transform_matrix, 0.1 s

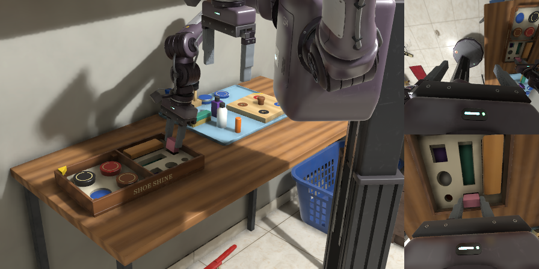R 383 -247 63, 17 4 -98, 62 -78 8, 37. L 272 131 418, 0 0 -100, 52 -85 0, 110. Base. Camera 366 1067 734, -5 -89 -44, -100 5 1
right matrix: 0.761 0.625 0.174 0.383 0.629 -0.776 0.037 -0.247 0.158 0.082 -0.984 0.063; gripper: 0.037
left matrix: 0.852 0.523 -0.002 0.272 0.523 -0.852 -0.001 0.131 -0.002 0.000 -1.000 0.418; gripper: 0.110
base: 0.000 0.000 0.000

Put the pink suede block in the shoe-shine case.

right matrix: 0.760 0.625 0.180 0.382 0.629 -0.776 0.037 -0.247 0.163 0.085 -0.983 0.060; gripper: 0.034
left matrix: 0.852 0.523 -0.002 0.272 0.523 -0.852 -0.003 0.131 -0.003 0.001 -1.000 0.418
